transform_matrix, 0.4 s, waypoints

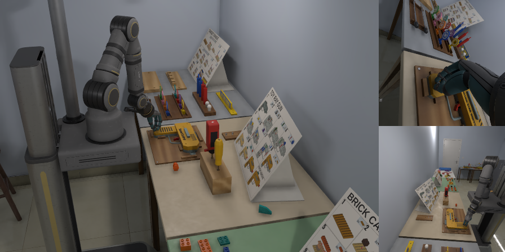R 275 273 45, 7 0 -100, 71 70 4, 2, tips 13 31 104, 20 47 105, 5 46 105. Base. Camera 91 -1343 901, 18 87 -46, 98 -21 -1
matrix: -0.702 0.709 0.066 0.275 0.711 0.703 -0.004 0.273 -0.049 0.044 -0.998 0.045; gripper: 0.002; thumb: 0.013 0.031 0.104; index: 0.020 0.047 0.105; middle: 0.005 0.046 0.105
base: 0.000 0.000 0.000

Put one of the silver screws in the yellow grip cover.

gripper: 0.007; thumb: 0.014 0.029 0.104; index: 0.021 0.049 0.105; middle: 0.005 0.048 0.105
